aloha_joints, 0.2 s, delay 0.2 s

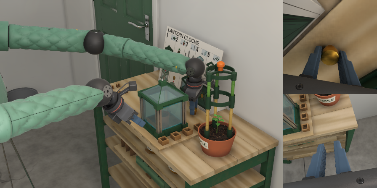R joints 39 105 -43 133 -105 41 32, 600 -516 235, 66 14 -74, 21 -98 0, 16. L joints 80 -4 -87 46 -99 85 7, 956 -196 28, 0 0 -100, -68 -74 0, 30. Torso joints 628. Base. Camera 252 -1645 970, 27 84 -47, 95 -32 -4
[1.403, -0.073, -1.527, 0.795, -1.731, 1.486, 0.128, 0.27, 0.674, 1.831, -0.755, 2.318, -1.837, 0.714, 0.550, 0.15, 0.628, 0.000, 0.000, 0.000]

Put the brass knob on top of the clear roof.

[1.405, -0.077, -1.526, 0.788, -1.730, 1.490, 0.122, 0.22, 0.674, 1.831, -0.754, 2.318, -1.838, 0.714, 0.550, 0.15, 0.628, 0.000, 0.000, 0.000]
